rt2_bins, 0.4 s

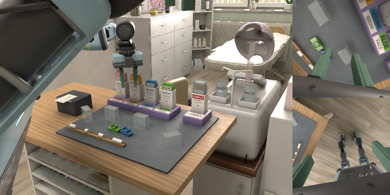R 431 32 506, 0 0 -100, 0 -100 0, 110. L 384 571 178, 1 1 -100, 100 7 1, 38. Base. Camera 288 -479 534, 14 92 -37, 99 -17 -4

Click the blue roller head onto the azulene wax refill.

0 128 128 128 128 128 128 0 112 73 78 127 128 198 167 128 128 128
